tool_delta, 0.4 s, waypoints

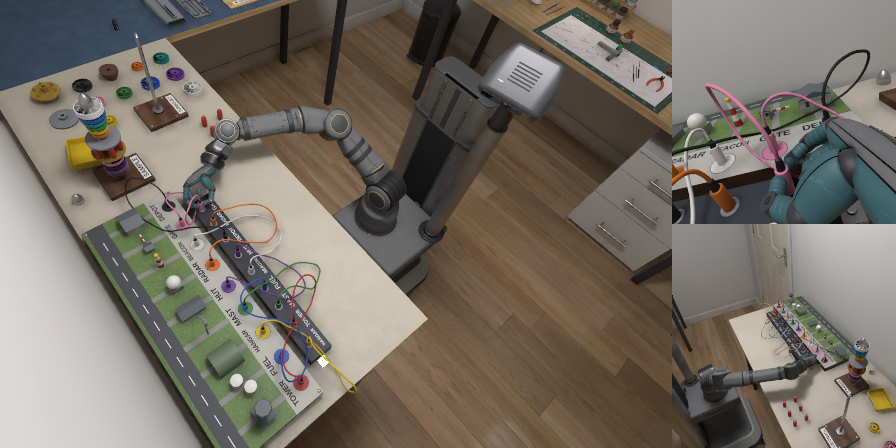R -230 944 622, 29 49 -82, -95 5 -31, 0, tips 16 30 89, 15 48 92, 6 38 53. Base. Camera 987, 11 84 53, 99 -13 0

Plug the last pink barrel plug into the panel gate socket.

R499499501500501500503t501499500i501501500m500500501 B500500500
